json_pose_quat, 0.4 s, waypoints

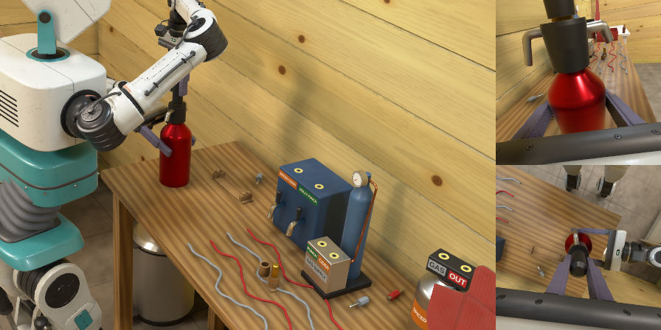R 466 -24 303, 0 0 -100, -2 100 0, 30. L 467 -40 125, 8 -94 -34, -100 -9 0, 91. Base. Camera -798 -1426 1131, 65 58 -49, 69 -72 9
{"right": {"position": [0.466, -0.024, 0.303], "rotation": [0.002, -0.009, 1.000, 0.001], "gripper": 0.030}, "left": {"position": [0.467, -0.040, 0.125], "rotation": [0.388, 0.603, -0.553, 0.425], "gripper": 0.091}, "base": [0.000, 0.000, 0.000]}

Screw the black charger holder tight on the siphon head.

{"right": {"position": [0.466, -0.025, 0.303], "rotation": [0.000, 0.434, 0.901, -0.001], "gripper": 0.025}, "left": {"rotation": [0.389, 0.604, -0.552, 0.424], "gripper": 0.075}}
